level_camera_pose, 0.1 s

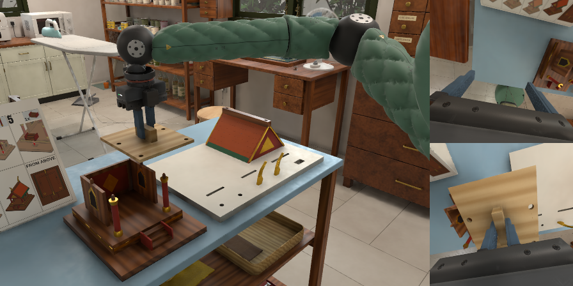R -173 338 831, 1 100 0, 72 -1 70, 18. L -449 271 494, 0 100 0, 74 0 67, 110. Camera 548, 0 41 91, 100 1 0
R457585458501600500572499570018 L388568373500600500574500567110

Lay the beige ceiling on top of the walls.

R450582446501600500572500570000
